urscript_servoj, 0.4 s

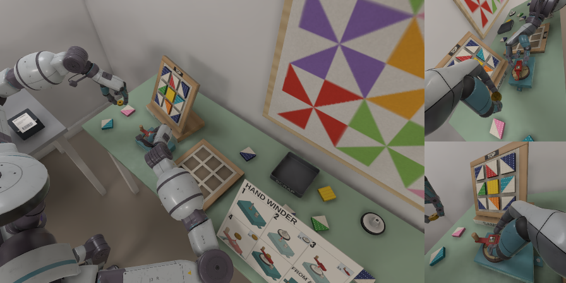R joints 106 30 -76 119 49 -48 95, 635 222 92, -22 73 -65, 96 28 0, 19, tips 22 30 153, 23 84 155, 9 55 93. L joints -1 90 54 121 102 -68 -5, 591 408 186, 1 0 -100, -80 60 0, 12, tips 22 -35 153, 23 -79 155, 9 -56 78. Torso joints 292. Base. Camera 423 -568 1099, 33 48 -81, 80 -60 -2
servoj([1.8525, 0.5163, -1.3314, 2.0700, 0.8576, -0.8384, 1.6612]) # right
rq_move(214) # right
set_thumb([0.022, 0.030, 0.153]) # right
set_index([0.023, 0.084, 0.155]) # right
set_middle([0.009, 0.055, 0.093]) # right
servoj([-0.0132, 1.5705, 0.9404, 2.1110, 1.7802, -1.1855, -0.0875]) # left
rq_move(229) # left
set_thumb([0.022, -0.035, 0.153]) # left
set_index([0.023, -0.079, 0.155]) # left
set_middle([0.009, -0.056, 0.078]) # left
set_torso([0.292])
set_base([0.000, 0.000, 0.0000])

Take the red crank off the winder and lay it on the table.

servoj([1.8434, 0.4987, -1.3435, 2.0661, 0.8177, -0.8416, 1.6884]) # right
rq_move(221) # right
set_thumb([0.022, 0.034, 0.153]) # right
set_index([0.023, 0.081, 0.154]) # right
set_middle([0.009, 0.055, 0.092]) # right
servoj([-0.0135, 1.5696, 0.9400, 2.1106, 1.7807, -1.1847, -0.0887]) # left
rq_move(255) # left
set_thumb([0.023, -0.047, 0.150]) # left
set_index([0.025, -0.067, 0.151]) # left
set_middle([0.009, -0.055, 0.079]) # left
set_base([0.000, 0.000, 0.0001])
